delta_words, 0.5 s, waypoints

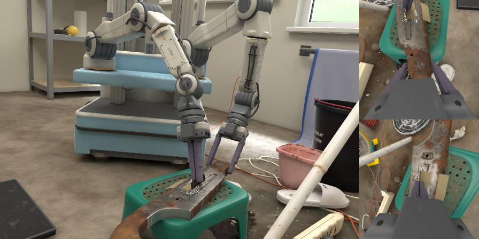R 73 319 691, 15 87 -47, -82 37 44, 2. L 156 349 850, -33 82 -47, -83 -1 56, 63. Camera 512, 2 24 97, 100 -9 0

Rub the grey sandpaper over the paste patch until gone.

R left 2 down 3 near 4 tipaway 0 open 2 L down 1 tipaway 0 close 3
